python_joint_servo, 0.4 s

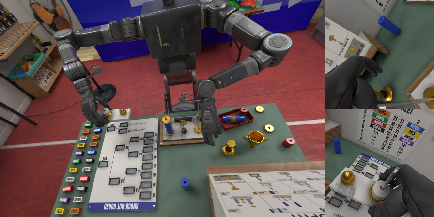R joints 124 80 -121 114 87 -51 42, 449 -325 1115, 0 30 -96, 100 0 0, 50, tips 15 14 125, 21 79 125, 4 79 125, -12 79 122, -28 78 109. L joints 81 33 -95 104 41 -79 62, 515 127 983, 4 28 -96, -98 18 1, 67, tips 15 -6 124, 23 -88 125, 6 -88 125, -10 -40 66, -22 -39 60. Torso joints 382. Base. Camera 828 28 1641, -59 -15 -80, -1 98 -18
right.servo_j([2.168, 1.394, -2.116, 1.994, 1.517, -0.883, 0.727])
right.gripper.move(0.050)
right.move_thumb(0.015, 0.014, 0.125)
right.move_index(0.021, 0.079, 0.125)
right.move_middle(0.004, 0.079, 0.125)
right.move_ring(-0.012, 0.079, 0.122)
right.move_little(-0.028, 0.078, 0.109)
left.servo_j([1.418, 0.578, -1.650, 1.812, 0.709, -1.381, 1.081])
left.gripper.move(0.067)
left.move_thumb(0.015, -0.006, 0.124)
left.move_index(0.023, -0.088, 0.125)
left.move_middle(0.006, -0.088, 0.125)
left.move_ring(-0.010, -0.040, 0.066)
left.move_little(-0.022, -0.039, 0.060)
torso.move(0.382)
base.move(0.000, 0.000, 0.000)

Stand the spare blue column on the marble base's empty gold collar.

right.servo_j([2.172, 1.395, -2.113, 1.995, 1.520, -0.889, 0.726])
right.gripper.move(0.035)
right.move_thumb(0.017, 0.057, 0.110)
right.move_index(0.020, 0.056, 0.120)
right.move_middle(0.005, 0.067, 0.123)
right.move_ring(-0.012, 0.073, 0.121)
right.move_little(-0.027, 0.075, 0.109)
left.servo_j([1.419, 0.382, -1.555, 1.461, 0.842, -1.202, 0.943])
left.gripper.move(0.066)
left.move_middle(0.006, -0.087, 0.125)
left.move_ring(-0.010, -0.040, 0.067)
left.move_little(-0.021, -0.038, 0.060)
